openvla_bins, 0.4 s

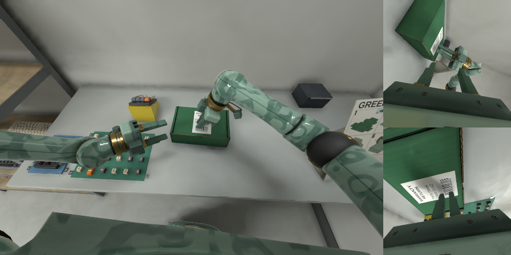R 32 -15 582, -37 51 78, -10 81 -58, 11. L -95 10 490, 87 -28 40, 9 -72 -69, 55. Base. Head 6 54. Camera 559, 0 -59 -81

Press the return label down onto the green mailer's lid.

128 140 135 128 128 128 26 128 128 128 128 128 128 127 128 128 128 128 128
